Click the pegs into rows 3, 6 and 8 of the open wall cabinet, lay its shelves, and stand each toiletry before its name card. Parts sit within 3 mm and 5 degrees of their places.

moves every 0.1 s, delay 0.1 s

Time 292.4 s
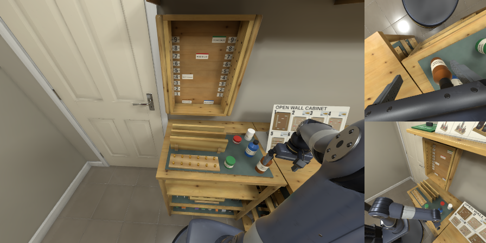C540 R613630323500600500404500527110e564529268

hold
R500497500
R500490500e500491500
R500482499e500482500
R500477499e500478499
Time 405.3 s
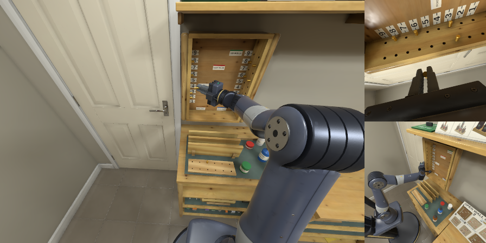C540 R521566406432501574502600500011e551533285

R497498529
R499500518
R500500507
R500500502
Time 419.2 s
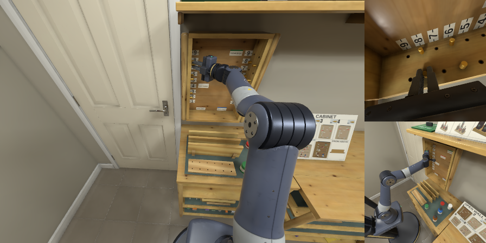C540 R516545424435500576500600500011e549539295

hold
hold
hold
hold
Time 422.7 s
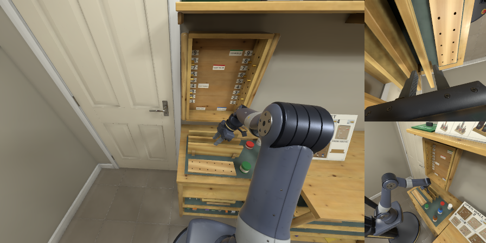C540 R548638367457590502495500400036e557540296

hold
R501505499500501500495
R501512499
R501521499
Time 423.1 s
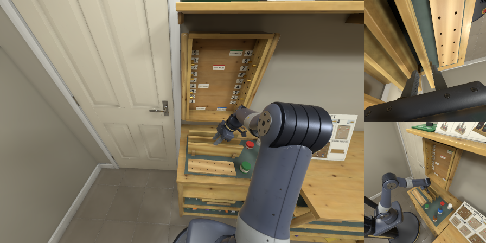C540 R549640367457590502494500400031e558541297

R501528499
R502531499500501500500
R502528498
R501520498
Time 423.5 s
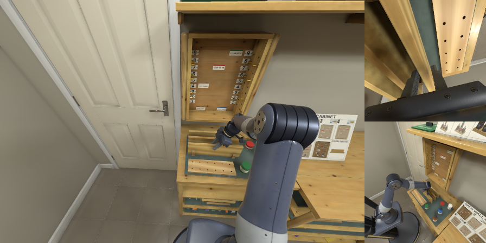C540 R549653367457590503493500400031e559545302

R500512499500501499469
R500506499
R500501499500500500500
hold
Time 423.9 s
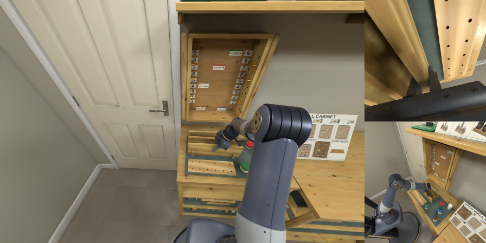C540 R549657367458591503492500400016e559547304

R501498498
R501490498
R500479499
R500465499
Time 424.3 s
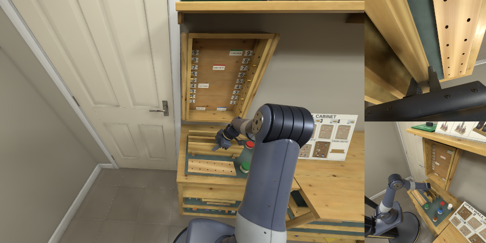C540 R549652367458591503492500400016e559545302

R500454499501499500500
R500447500504499500500
R501446502508500500500
R501452505516500499500
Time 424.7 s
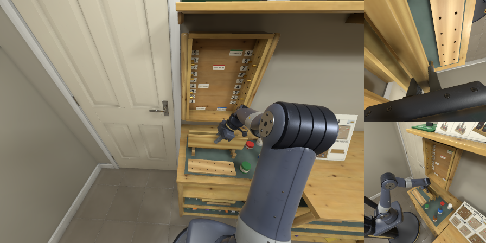C540 R549631368459591508493506400016e557537291

R501459508523500499500
R501466509526500499500
R502475509526499499500
R501478509527499498500
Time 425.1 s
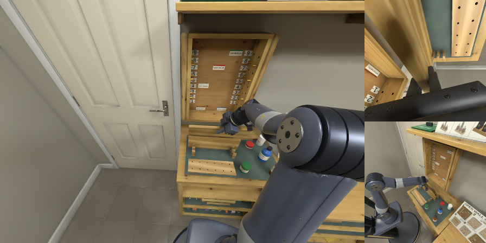C540 R550617372460582540494542409016e554530276

R501479509527500498500
R501479508526500499500
R502480507525500499500
R502480507524500498500
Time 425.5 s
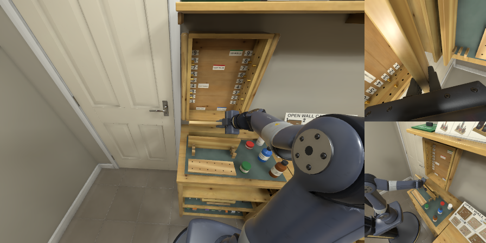C540 R550608376461561569495574433016e552527267

R501481506522500498500
R500482505522499499500
R500481505522499499500
R501480508523500499500
